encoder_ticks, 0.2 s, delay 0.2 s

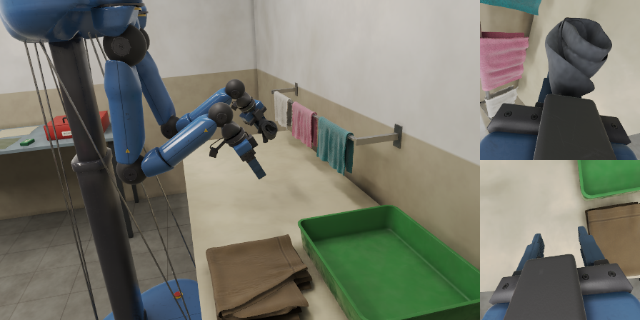R joints 6 -13 136 3 -95 -5, 426 -243 254, 47 -1 -88, 0 -100 0, 60. L joints -27 11 114 -24 -98 -55, 548 79 291, 54 17 -82, -78 -25 -57, 18. Torso joints 787. Base. Camera 172 -1270 702, 18 92 -36, 97 -22 -7
2120,1904,3594,2079,963,1988,60,1742,2176,3343,1777,934,1427,18,787,0,0,2048

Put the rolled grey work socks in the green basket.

2119,1903,3595,2078,963,1989,60,1743,2175,3344,1776,936,1428,13,787,-1,-16,2049
